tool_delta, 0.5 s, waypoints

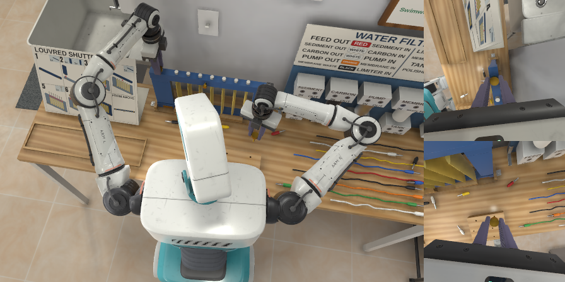R 166 1146 561, 0 100 0, 89 0 -46, 26. L -194 1048 787, 0 100 0, 16 0 99, 26. Base. Camera 2106, 0 91 42, 100 0 0

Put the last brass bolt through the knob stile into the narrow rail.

R567476410500500573489 L500500501500500500488 B500500500
